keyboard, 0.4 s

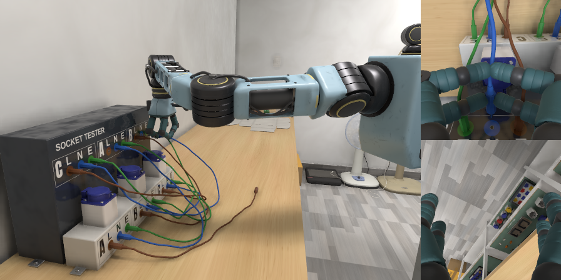R 670 140 1053, 0 100 0, -96 0 -28, 112, tips 19 -66 131, 19 66 131, -19 66 131, -19 -66 131. L -140 241 891, -1 100 0, -28 0 -96, 0, tips 19 6 109, 19 -7 108, -19 -10 107, -19 10 107. Base. Camera 416, 0 26 97, 100 0 0

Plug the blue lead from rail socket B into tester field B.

L> a8 r2 w1 k1 l1
